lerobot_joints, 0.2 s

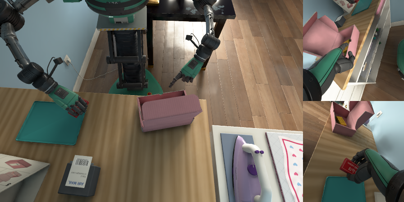R joints 75 55 -80 93 97 -51 -32, 526 -166 920, 0 0 -100, 46 89 0, 40, tips 16 17 124, 21 72 126, 4 72 125, -12 71 122, -28 69 109. L joints -26 54 23 119 82 -64 -42, 362 337 877, 1 -2 -100, -68 74 -2, 0, tips 32 -83 88, 27 -144 97, 5 -40 64, -10 -37 59, -21 -38 54. Torso joints 293. Base. Camera 849 172 1551, -47 -1 -88, 1 100 -2
{"right_j1.pos": 74.9, "right_j2.pos": 54.7, "right_j3.pos": -80.4, "right_j4.pos": 92.9, "right_j5.pos": 97.2, "right_j6.pos": -51.1, "right_j7.pos": -32.2, "right_grip.pos": 42, "right_thumb_x.pos": 16.1, "right_thumb_y.pos": 16.9, "right_thumb_z.pos": 124.3, "right_index_x.pos": 21.3, "right_index_y.pos": 71.8, "right_index_z.pos": 125.6, "right_middle_x.pos": 4.4, "right_middle_y.pos": 72.0, "right_middle_z.pos": 125.3, "right_ring_x.pos": -12.4, "right_ring_y.pos": 71.5, "right_ring_z.pos": 121.6, "right_little_x.pos": -27.7, "right_little_y.pos": 69.1, "right_little_z.pos": 109.4, "left_j1.pos": -26.2, "left_j2.pos": 53.9, "left_j3.pos": 23.5, "left_j4.pos": 118.6, "left_j5.pos": 82.2, "left_j6.pos": -64.5, "left_j7.pos": -41.6, "left_grip.pos": 0, "left_thumb_x.pos": 31.6, "left_thumb_y.pos": -83.0, "left_thumb_z.pos": 87.8, "left_index_x.pos": 27.0, "left_index_y.pos": -143.6, "left_index_z.pos": 96.7, "left_middle_x.pos": 5.5, "left_middle_y.pos": -40.2, "left_middle_z.pos": 63.7, "left_ring_x.pos": -10.2, "left_ring_y.pos": -37.1, "left_ring_z.pos": 58.9, "left_little_x.pos": -21.2, "left_little_y.pos": -37.7, "left_little_z.pos": 54.3, "t1.pos": 292.6, "forward.pos": 0.0, "left.pos": 0.0, "turn_left.pos": 0.0}

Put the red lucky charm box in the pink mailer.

{"right_j1.pos": 77.2, "right_j2.pos": 51.2, "right_j3.pos": -83.7, "right_j4.pos": 98.7, "right_j5.pos": 83.8, "right_j6.pos": -47.7, "right_j7.pos": -9.1, "right_grip.pos": 26, "right_thumb_x.pos": 15.5, "right_thumb_y.pos": 29.8, "right_thumb_z.pos": 122.5, "right_index_x.pos": 21.0, "right_index_y.pos": 64.6, "right_index_z.pos": 124.3, "right_middle_x.pos": 4.6, "right_middle_y.pos": 68.0, "right_middle_z.pos": 124.3, "right_ring_x.pos": -12.8, "right_ring_y.pos": 68.5, "right_ring_z.pos": 121.3, "right_little_x.pos": -27.6, "right_little_y.pos": 69.0, "right_little_z.pos": 109.4, "left_j1.pos": -26.2, "left_j2.pos": 53.9, "left_j3.pos": 23.5, "left_j4.pos": 118.6, "left_j5.pos": 82.3, "left_j6.pos": -64.5, "left_j7.pos": -41.6, "left_grip.pos": 0, "left_thumb_x.pos": 31.6, "left_thumb_y.pos": -83.0, "left_thumb_z.pos": 87.9, "left_index_x.pos": 27.1, "left_index_y.pos": -143.6, "left_index_z.pos": 96.7, "left_middle_x.pos": 5.5, "left_middle_y.pos": -40.5, "left_middle_z.pos": 63.8, "left_ring_x.pos": -10.8, "left_ring_y.pos": -36.4, "left_ring_z.pos": 59.1, "left_little_x.pos": -20.9, "left_little_y.pos": -37.8, "left_little_z.pos": 54.3, "t1.pos": 292.5, "forward.pos": 0.0, "left.pos": 0.0, "turn_left.pos": 0.0}
